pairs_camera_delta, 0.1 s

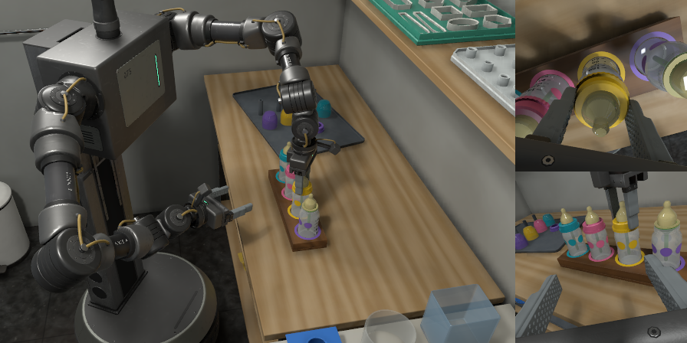R -59 74 1374, 72 -24 65, 68 45 -58, 88. L 130 36 1471, 2 80 60, -37 56 -74, 52. Base. Camera 1855, 1 -80 -61

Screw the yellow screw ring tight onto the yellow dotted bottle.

R: position x=+0 y=+0 z=+0 | L: position x=-1 y=+4 z=+3 rotation rx=+0.0 ry=+0.1 rz=-0.1 grip=-8 | base forward=+0 left=+0 turn_left=+0.0
